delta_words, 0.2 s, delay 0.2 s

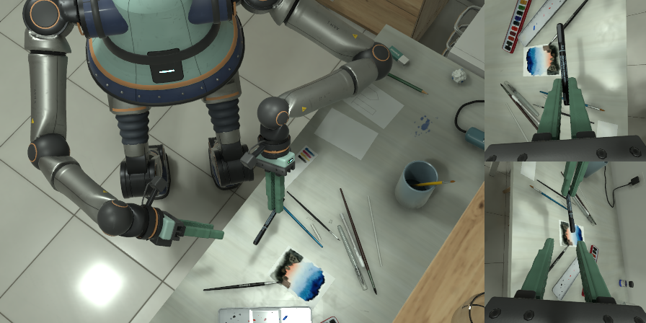R -81 1415 504, 80 60 9, 54 -63 -56, 34. L 56 1460 580, 3 82 -57, -80 37 48, 9. Camera 1573, -1 90 43, 100 1 0

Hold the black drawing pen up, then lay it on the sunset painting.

R right 17 down 15 away 2 tipnear 4 ccw 2 tipleft 2 L left 33 up 7 tipnear 1 cw 7 tipright 3 close 9
